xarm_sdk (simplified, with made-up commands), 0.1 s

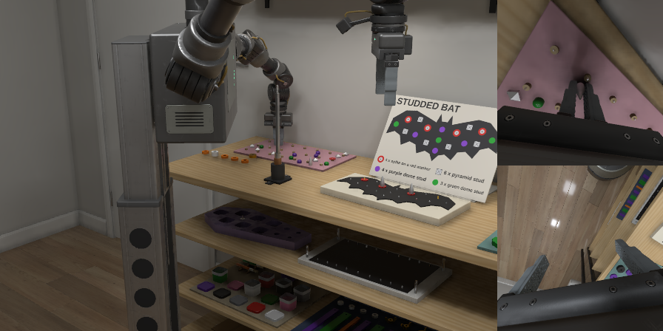R 477 -416 450, 0 0 -100, 0 100 0, 110. L 245 816 23, 0 0 -100, 99 -14 0, 13. Base. Camera 286 -1647 679, -6 95 -29, 100 6 -2
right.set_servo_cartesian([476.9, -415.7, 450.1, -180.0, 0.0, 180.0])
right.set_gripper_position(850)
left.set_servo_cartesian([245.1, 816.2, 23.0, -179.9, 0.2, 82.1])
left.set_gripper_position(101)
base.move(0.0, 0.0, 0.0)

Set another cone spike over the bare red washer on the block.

right.set_servo_cartesian([476.9, -415.8, 450.0, -180.0, 0.0, 180.0])
left.set_servo_cartesian([245.2, 816.3, 34.2, -180.0, 0.2, 82.0])
left.set_gripper_position(4)
